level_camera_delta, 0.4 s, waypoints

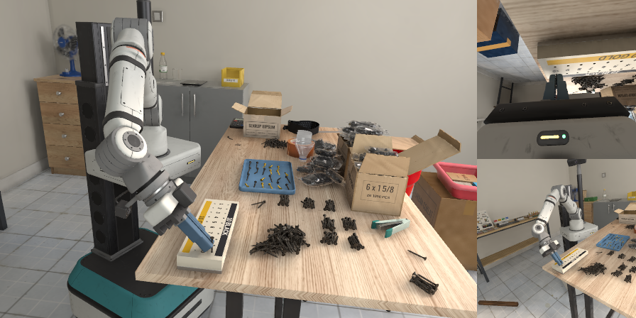R -47 363 564, 67 74 -8, 12 0 99, 2. Base. Camera 412, 1 33 94, 100 -4 0

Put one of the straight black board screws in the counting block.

R500502500500500500510 B500500500
